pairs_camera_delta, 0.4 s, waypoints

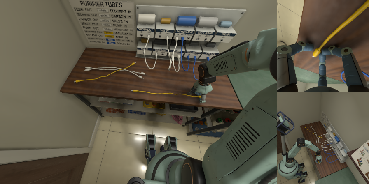R 408 21 636, 32 50 80, 10 -86 50, 16, tips 0 -34 135, 6 2 133, -6 2 134. Base. Head 6 60. Camera 566, 0 -50 -87

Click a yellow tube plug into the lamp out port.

position x=+1 y=+3 z=+7 rotation rx=+0.3 ry=-0.2 rz=+0.1 grip=-6 thumb thumb_x=+0 thumb_y=+5 thumb_z=-2 index index_x=-2 index_y=+0 index_z=-1 middle middle_x=+3 middle_y=+0 middle_z=-2 | base forward=+0 left=+0 turn_left=+0.0 | head pan=+0.0 tilt=-0.1
